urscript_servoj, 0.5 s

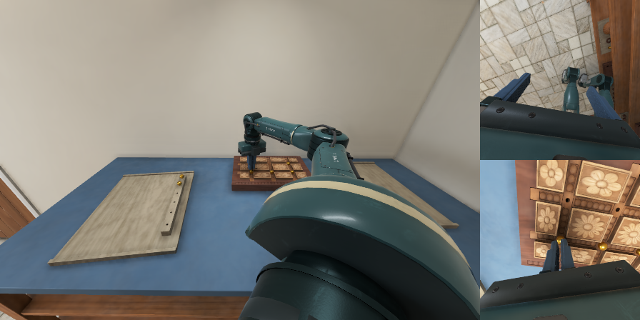R joints 68 84 -68 67 -93 90 18, 382 -643 72, 0 0 -100, -58 -82 0, 6. L joints 89 77 -74 137 100 -100 61, 300 280 148, 1 1 -100, 0 -100 -1, 110. Torso joints 300. Base. Head -57 30. Camera 78 -76 473, 47 -73 -50, -84 -54 0
servoj([1.1911, 1.4596, -1.1825, 1.1695, -1.6159, 1.5676, 0.3150]) # right
rq_move(242) # right
servoj([1.5537, 1.3441, -1.2930, 2.3941, 1.7508, -1.7516, 1.0651]) # left
rq_move(0) # left
set_torso([0.300])
set_base([0.000, 0.000, 0.0000])
set_head([-0.9986, 0.5215])

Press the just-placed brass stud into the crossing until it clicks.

servoj([1.1664, 1.4556, -1.1933, 1.1629, -1.6054, 1.5345, 0.3120]) # right
rq_move(254) # right
servoj([1.5539, 1.3415, -1.2931, 2.3932, 1.7508, -1.7524, 1.0668]) # left
set_head([-0.9957, 0.5203])
